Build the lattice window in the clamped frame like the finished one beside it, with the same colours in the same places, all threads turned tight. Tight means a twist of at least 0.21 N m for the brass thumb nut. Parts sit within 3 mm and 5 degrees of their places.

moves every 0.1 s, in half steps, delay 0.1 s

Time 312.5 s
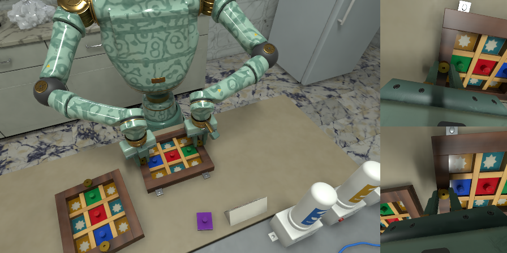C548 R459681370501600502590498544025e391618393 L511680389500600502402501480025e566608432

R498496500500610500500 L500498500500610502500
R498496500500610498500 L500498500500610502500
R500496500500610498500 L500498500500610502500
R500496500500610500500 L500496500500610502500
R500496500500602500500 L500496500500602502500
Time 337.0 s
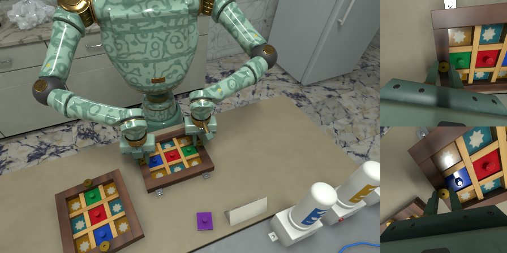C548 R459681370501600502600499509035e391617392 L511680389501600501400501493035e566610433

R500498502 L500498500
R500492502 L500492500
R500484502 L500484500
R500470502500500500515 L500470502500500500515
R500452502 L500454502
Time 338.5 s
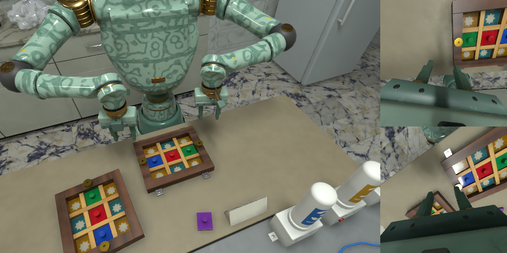C548 R445658379501600502600499509050e374603391 L520658403501600500400501494050e581596441

L502500502
hold
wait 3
L500500500
L500500498
hold
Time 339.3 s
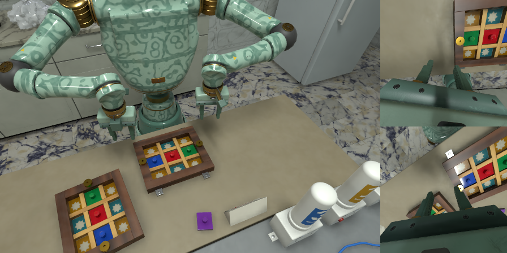C548 R444658380500600503600499509050e373603391 L520658404501600501400501494050e581596442

hold
hold
hold
hold
hold
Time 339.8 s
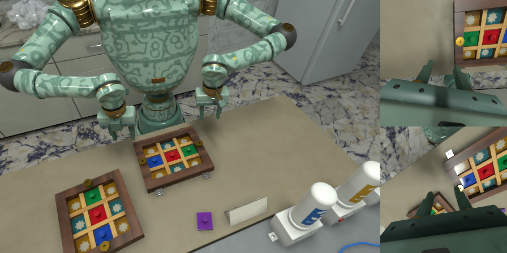C548 R444658380500600503600499509050e373603391 L520658404501600501400501494050e581596442

hold
hold
hold
hold
hold
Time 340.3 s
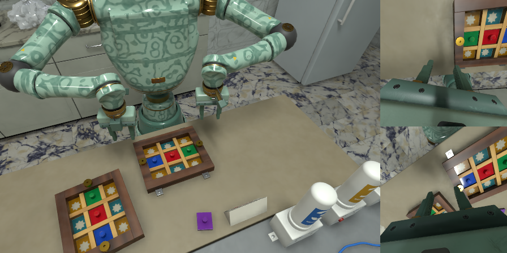C548 R444658380500600503600499509050e373603391 L520658404501600501400501494050e581596442

done
